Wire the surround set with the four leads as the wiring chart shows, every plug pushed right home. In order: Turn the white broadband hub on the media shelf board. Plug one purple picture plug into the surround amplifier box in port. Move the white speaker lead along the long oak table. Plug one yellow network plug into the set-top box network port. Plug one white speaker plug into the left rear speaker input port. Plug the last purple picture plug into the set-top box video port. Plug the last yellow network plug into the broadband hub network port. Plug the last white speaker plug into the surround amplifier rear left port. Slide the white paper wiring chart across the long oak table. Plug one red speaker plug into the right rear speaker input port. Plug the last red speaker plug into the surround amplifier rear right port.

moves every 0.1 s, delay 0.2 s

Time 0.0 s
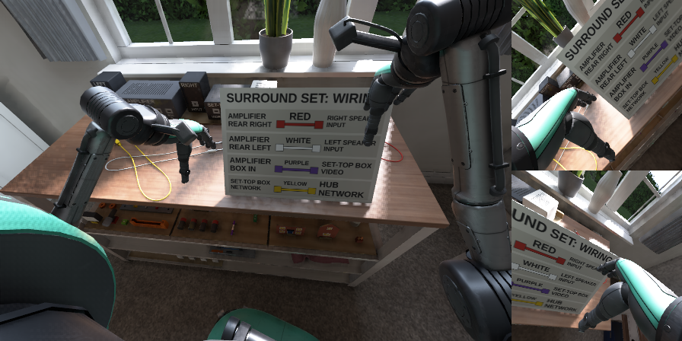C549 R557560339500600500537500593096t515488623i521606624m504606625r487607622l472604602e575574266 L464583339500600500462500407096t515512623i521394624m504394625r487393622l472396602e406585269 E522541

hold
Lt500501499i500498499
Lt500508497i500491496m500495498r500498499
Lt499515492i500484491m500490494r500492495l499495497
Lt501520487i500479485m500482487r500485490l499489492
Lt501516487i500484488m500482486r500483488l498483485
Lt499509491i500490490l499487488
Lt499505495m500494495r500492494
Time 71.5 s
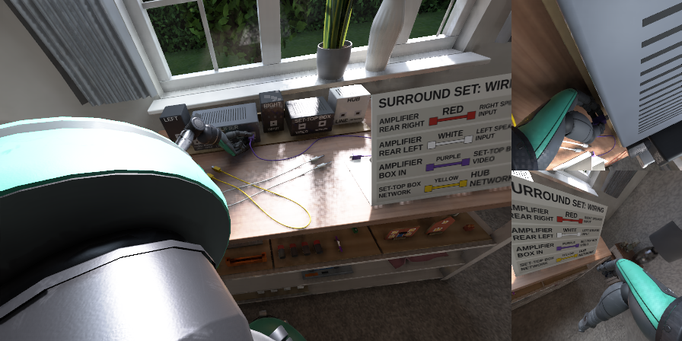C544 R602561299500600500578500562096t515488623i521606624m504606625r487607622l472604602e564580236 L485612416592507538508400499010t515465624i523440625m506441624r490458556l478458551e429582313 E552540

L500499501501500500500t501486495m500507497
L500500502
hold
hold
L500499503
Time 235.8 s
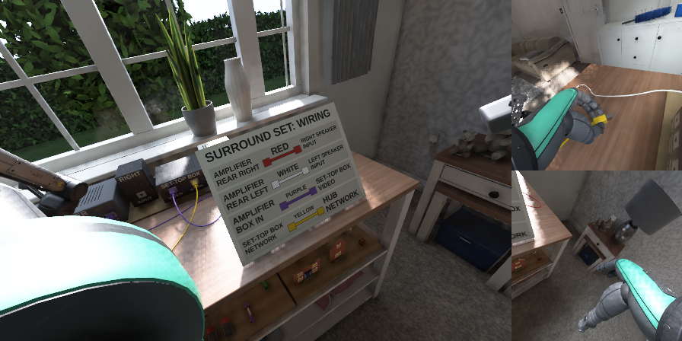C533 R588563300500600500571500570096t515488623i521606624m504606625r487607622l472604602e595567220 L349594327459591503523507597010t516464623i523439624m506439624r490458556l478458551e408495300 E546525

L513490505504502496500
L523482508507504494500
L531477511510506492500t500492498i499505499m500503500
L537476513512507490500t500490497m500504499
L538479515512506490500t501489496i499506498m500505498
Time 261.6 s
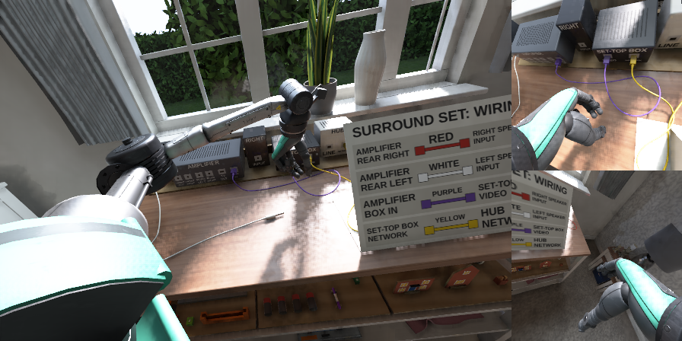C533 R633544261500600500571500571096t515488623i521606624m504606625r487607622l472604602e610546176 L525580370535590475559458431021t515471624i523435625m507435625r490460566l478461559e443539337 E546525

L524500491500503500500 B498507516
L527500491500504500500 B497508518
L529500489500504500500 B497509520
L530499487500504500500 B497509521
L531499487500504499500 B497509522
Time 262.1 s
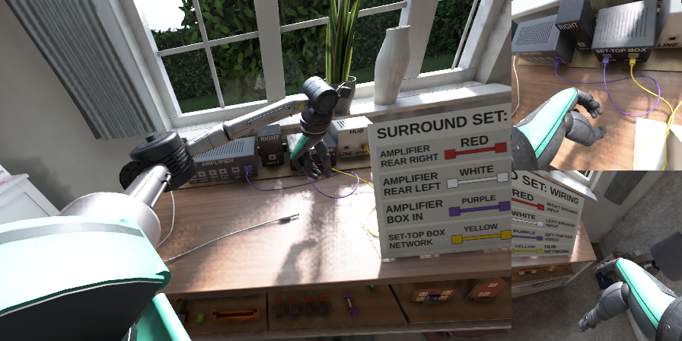C533 R633544261500600500571500571096t515488623i521606624m504606625r487607622l472604602e609546177 L539581365533590472554458427021t515471624i523435625m507435625r490460566l478461559e454540339 E546525

L533500486500505499500 B496510523
L534500484500505500500 B496510523
L534500483500505500500 B496510524
L534499482500505500500 B497511525
L534499482501505499500 B497511525
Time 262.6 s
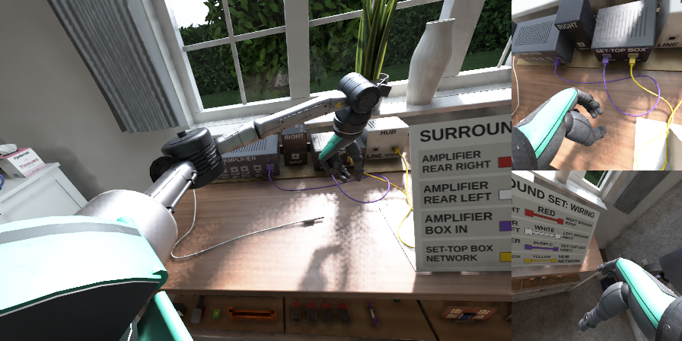C533 R633544261500600500571500571096t515488623i521606624m504606625r487607622l472604602e610546177 L556581357531590469548458423021t515471624i523435625m507435625r490460566l478461559e470540338 E546525

L534500482500505499500 B497511524
L533500481500504500500 B496510524
L532499480500504500500 B496510523
L530499480500504499500 B496510523
L529499481500505499500 B497510522
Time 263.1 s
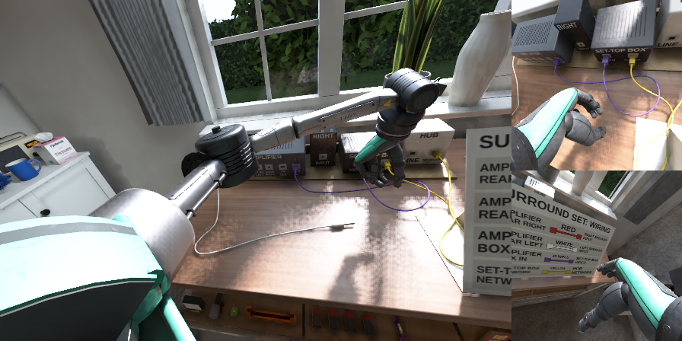C533 R633544261500600500571500571096t515488623i521606624m504606625r487607622l472604602e610546176 L572581348528590467542458420021t515471624i523435625m507435625r490460566l478461559e485540334 E546525

L527501483500504500500 B497509521
L525500483501504500500 B497509520
L523500483501504500500 B497508518
L521499484500503499500 B498507517
L519499485500503499500 B498506515
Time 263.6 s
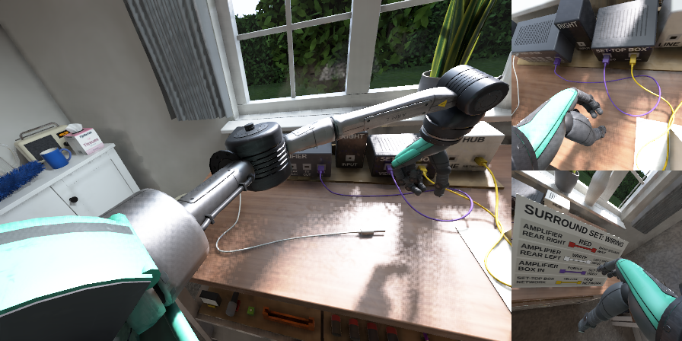C533 R633544261500600500571500571096t515488623i521606624m504606625r487607622l472604602e610546176 L587581339525590465535458417021t515471624i523435625m507435625r490460566l478461559e499538327 E546525

L517499487 B498506513
L514500489500502500500 B498505511
L510500491500502500500 B499504510
L508500493 B499503507
L506499495500501500500 B499502505
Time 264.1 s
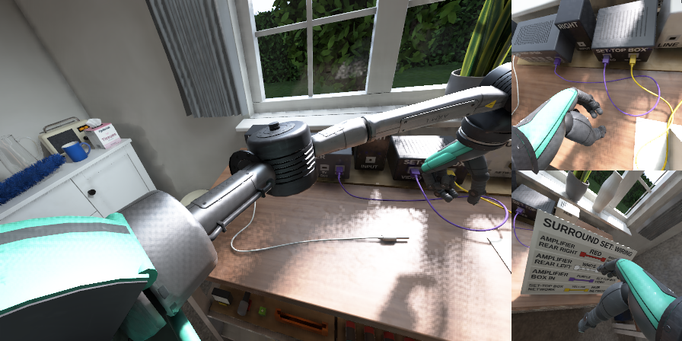C533 R633544261500600500571500571096t515488623i521606624m504606625r487607622l472604602e610546176 L597580331524590464531458415021t515471624i523435625m507435625r490460566l478461559e508537321 E546525

L503499497
L501499499
hold
hold
hold
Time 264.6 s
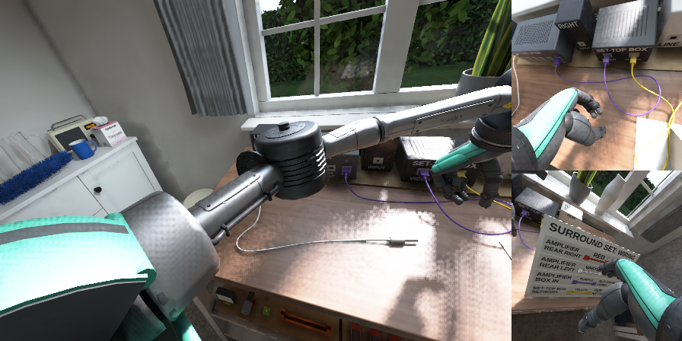C533 R633544261500600500571500571096t515488623i521606624m504606625r487607622l472604602e610546176 L599580329523590463529458414021t515471624i523435625m507435625r490460566l478461559e511537319 E546525

L494500500502502500500
L487501500504504500500
L476503501508507501500
L468505500510510501500
L462506500512512502500
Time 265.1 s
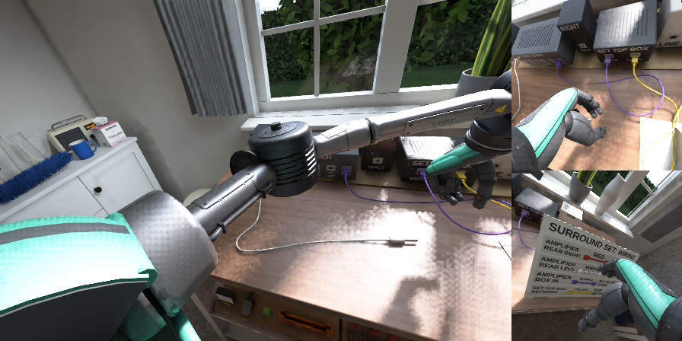C533 R633544261500600500571500571096t515488623i521606624m504606625r487607622l472604602e610546176 L594581329521592468524463410021t515471624i523435625m507435625r490460566l478461559e505538324 E546525

L460506499513512502500
L460506499513513502500
L460506499512513502500
L461505500512512502500
L464505500511511502500
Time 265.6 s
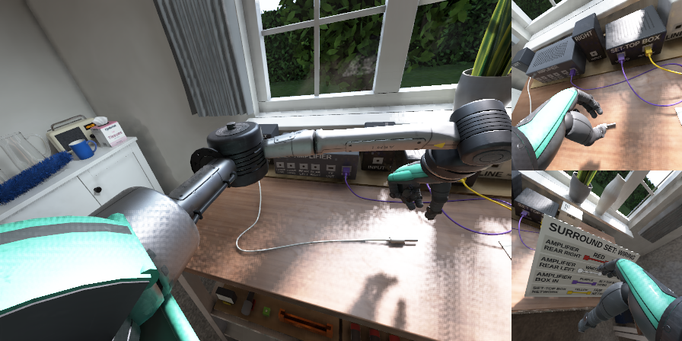C533 R633544261500600500571500571096t515488623i521606624m504606625r487607622l472604602e610546176 L573585330513598487503486401021t515471624i523435625m507435625r490460566l478461559e485539334 E546525

L473504499509509502500
L482503499506506501500
L491502500
hold
hold
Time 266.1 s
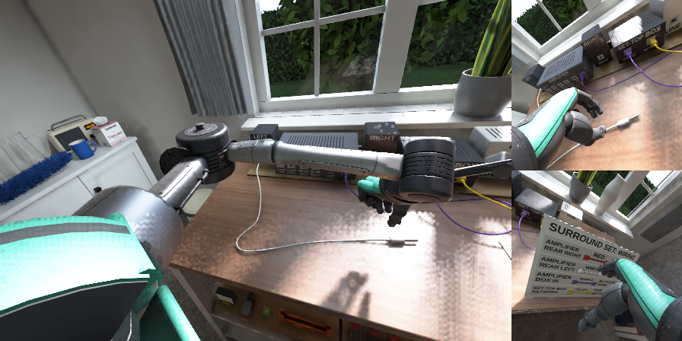C533 R633544261500600500571500571096t515488623i521606624m504606625r487607622l472604602e610546176 L560587330511599499490500400021t515471624i523435625m507435625r490460566l478461559e474538338 E546525

hold
L502504500500502500500
L503510500500504500500
L505518500500507500500
L507523501500508500500
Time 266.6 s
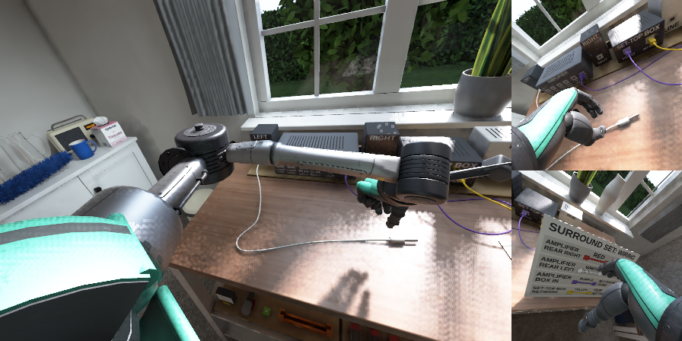C533 R633544261500600500571500571096t515488623i521606624m504606625r487607622l472604602e610546176 L561589330511599499487500401021t515471624i523435625m507435625r490460566l478461559e473539338 E546525

L507520501500507500500
L504514500500505500500
L502506500
L500502500500501500500
L500500500
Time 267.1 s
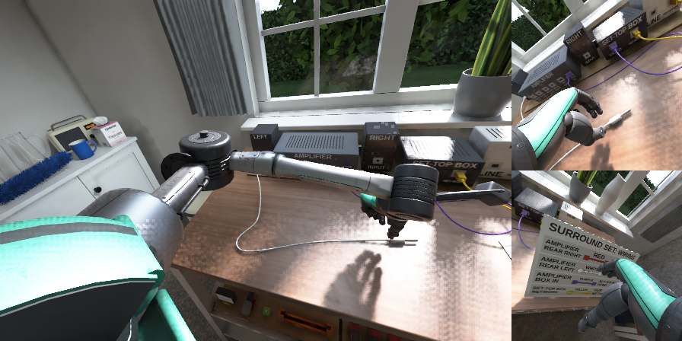C533 R633544261500600500571500571096t515488623i521606624m504606625r487607622l472604602e610546176 L563598330510599497477500403021t515471624i523435625m507435625r490460566l478461559e473542337 E546525

hold
hold
L503502499501500499500
L507506498502500499500
L512510497502500499500
L514513496503500500500
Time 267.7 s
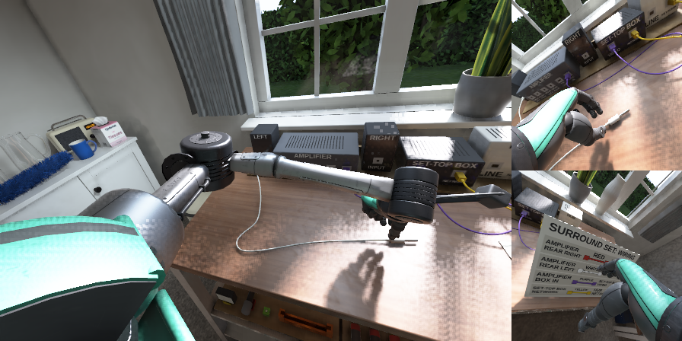C533 R633544261500600500571500571096t515488623i521606624m504606625r487607622l472604602e610546176 L565599330511599499476501403021t515471624i523435625m507435625r490460566l478461559e474543337 E546525

L510513497
L505512498501500499500
L502511499
L500510499
L499508500
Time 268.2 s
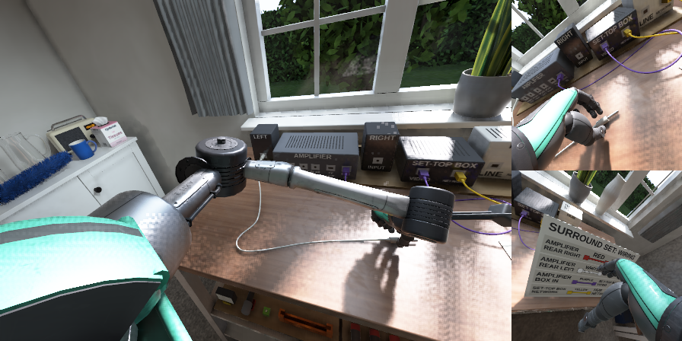C533 R633544261500600500571500571096t515488623i521606624m504606625r487607622l472604602e610546176 L570605329511599501476504403021t515471624i523435625m507435625r490460566l478461559e479545336 E546525

L500505500
L500503500
hold
hold
L500502501t501500500
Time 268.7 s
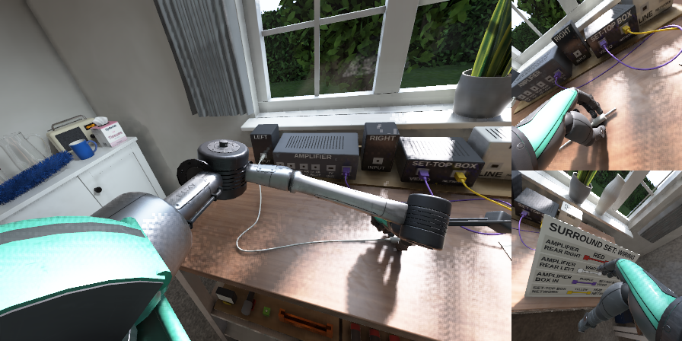C533 R633544261500600500571500571096t515488623i521606624m504606625r487607622l472604602e610546176 L570608329512599501476504403021t514471624i523435625m507435625r490460566l478461559e480547335 E546525

L500501501t501495499i500502499m499502499r500500499l501500499
Lt501493498i500503499m499503499r500500497l501500497
hold
Lt501496499r500500497l501500497
Lr500500497
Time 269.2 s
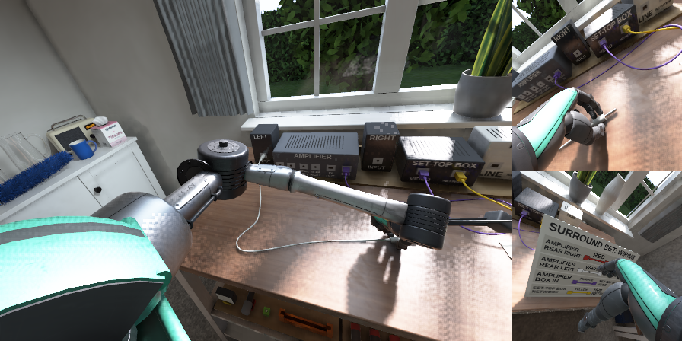C533 R633544261500600500571500571096t515488623i521606624m504606625r487607622l472604602e610546176 L570608329511599501477504403014t515466623i524437624m506437624r490460564l479461557e479547335 E546525

Lm500501500l500499498
Li500501500r500500497l500500498
Ll500499498
Lr500499498l500499498
Lt500498500i500502500
Lm500501500r499499498l500499499
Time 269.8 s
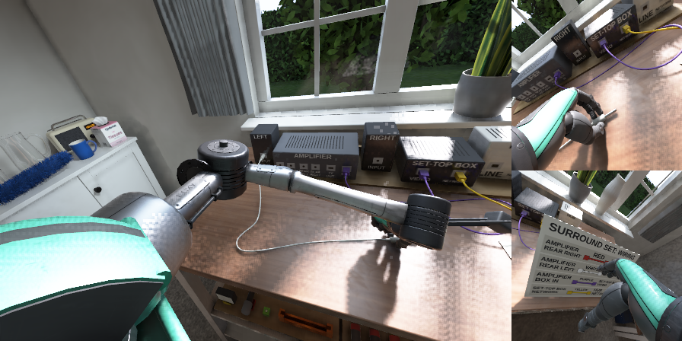C533 R633544261500600500571500571096t515488623i521606624m504606625r487607622l472604602e610546176 L570608329511599501477504403012t516465622i524437624m506438624r491459559l479460553e479547335 E546525

L499500500l500499499
Lt500497500i499502500m500502500r499499499
hold
Lt500497499i499503499
Lt500496499m500503500
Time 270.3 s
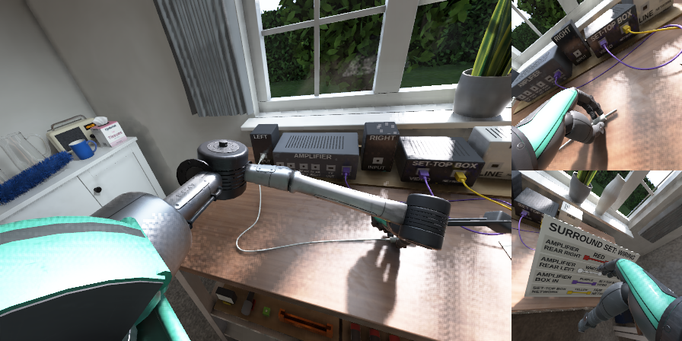C533 R633544261500600500571500571096t515488623i521606624m504606625r487607622l472604602e610546176 L570608329511599501476504403011t515464623i523438625m506438624r490458557l478459552e479547335 E546525

hold
L499497500
L499490500i500503500
L500480500t500495499
L500470500
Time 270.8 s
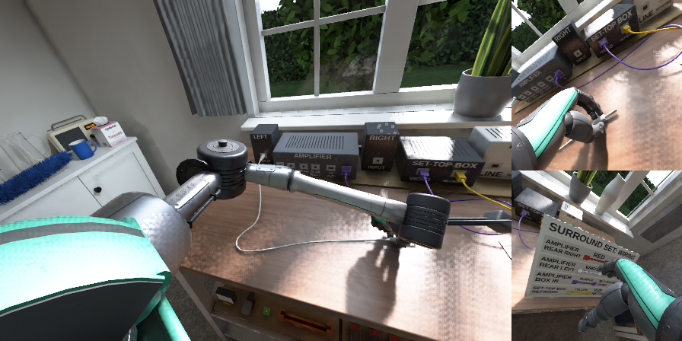C533 R633544261500600500571500571096t515488623i521606624m504606625r487607622l472604602e610546176 L569607329511599501477504403010t515464623i523439625m506439625r490458557l478459552e479546335 E546525

L500469499
L500474500t501494498i500504499m500504499
L500485500
L500493500
hold
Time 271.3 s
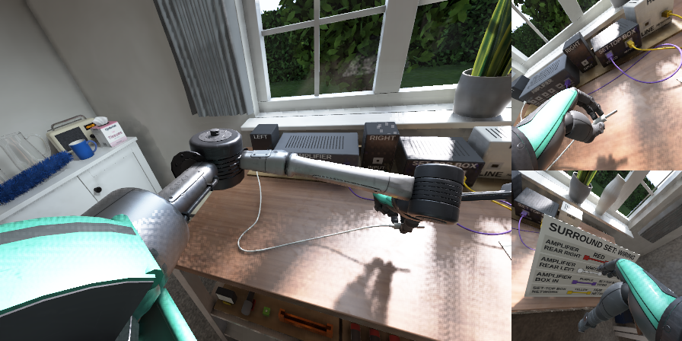C533 R633544261500600500571500571096t515488623i521606624m504606625r487607622l472604602e610546176 L569594329512599501476504403009t515464624i524440625m506440625r490458557l478459552e478541336 E546525

hold
L497500502500497500500
L493500506499494499500
L488500511497491498500
L483500515496487498500
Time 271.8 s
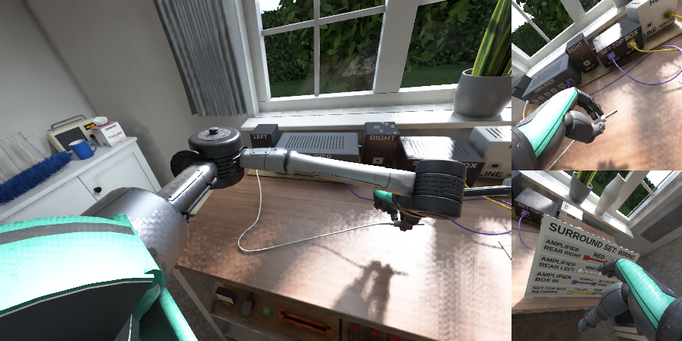C533 R633544261500600500571500571096t515488623i521606624m504606625r487607622l472604602e610546176 L568593330512599502479504402009t515464624i524440625m506440625r490458557l478459552e478541336 E546525

L480499517495485498500
L479499518495484497500
L479500518495483497500
L478500518495483497500
L478500519495484497500
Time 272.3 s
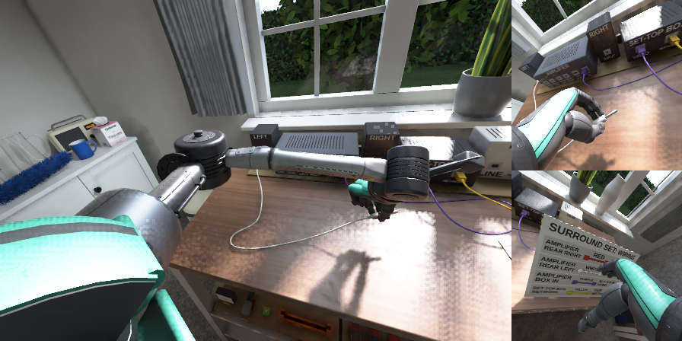C533 R633544261500600500571500571096t515488623i521606624m504606625r487607622l472604602e610546176 L558593339517598497508495400009t515464624i524440625m506440625r490458557l478459552e469542338 E546525

L478499519495484497500
L479499519494483497500
L478500518494483497500
L478500518495483497500
L478500518495484498500
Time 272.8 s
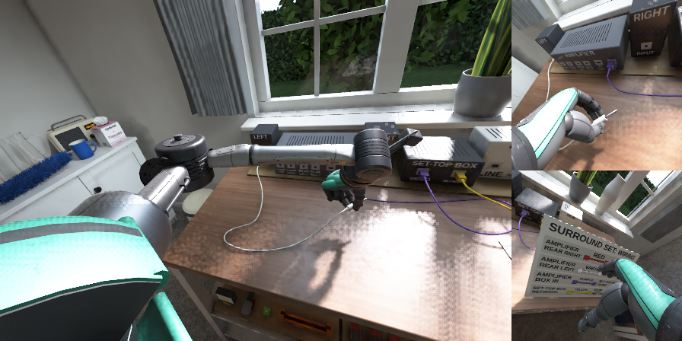C533 R633544261500600500571500571096t515488623i521606624m504606625r487607622l472604602e610546176 L548593348524597493534485407009t515464624i524440625m506440625r490458557l478459552e461542338 E546525

L479499519495484498500
L478499519495483497500
L478500518495483497500
L478500517495483497500
L479500518495484497500
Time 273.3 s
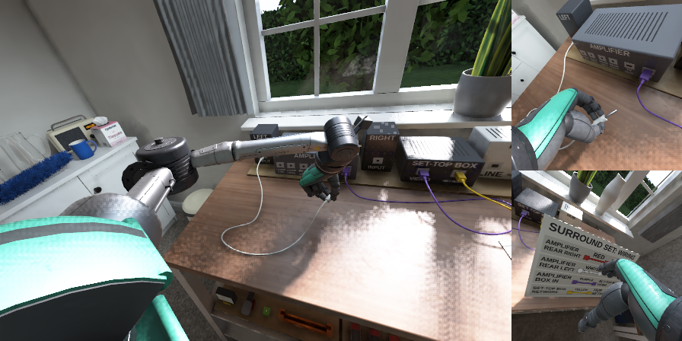C533 R633544261500600500571500571096t515488623i521606624m504606625r487607622l472604602e610546176 L537593358532595492559474424009t515464624i524440625m506440625r490458557l478459552e453542338 E546525

L479499518495484497500
L479500518495484497500
L479499517495484497500
L479500517495484498500
L481499515495485498500
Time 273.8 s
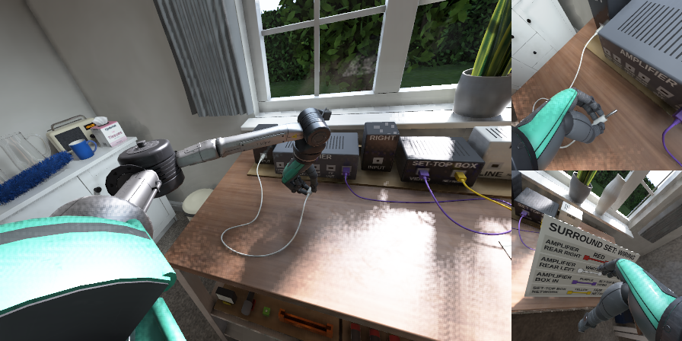C533 R633544261500600500571500571096t515488623i521606624m504606625r487607622l472604602e610546176 L525593368540591494578463450009t515464624i524440625m506440625r490458557l478459552e444542337 E546525

L486499512497489498500
L491500508498493499500
L495500503499497499500
hold
L500500500500500500500
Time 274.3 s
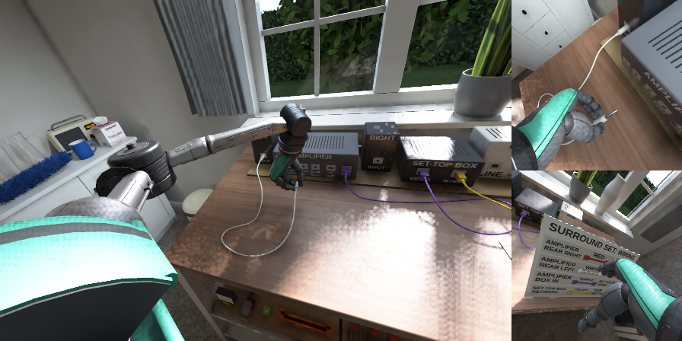C533 R633544261500600500571500571096t515488623i521606624m504606625r487607622l472604602e610546176 L519593374543590497585458467009t515464624i524440625m506440625r490458557l478459552e441541336 E546525

L500500500
L500500500
L501500504
L503501509
L506502516
